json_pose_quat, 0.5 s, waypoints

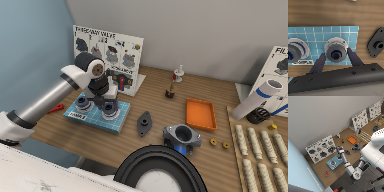R 472 255 899, 0 0 -100, 22 -98 0, 66. Base. Camera 243 21 1333, 60 18 -78, 28 -96 0
{"arm": {"position": [0.472, 0.255, 0.899], "rotation": [0.001, 0.994, 0.108, -0.002], "gripper": 0.066}, "base": [0.000, 0.000, 0.000]}

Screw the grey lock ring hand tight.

{"arm": {"position": [0.473, 0.254, 0.899], "rotation": [-0.002, 0.842, 0.539, -0.003]}}
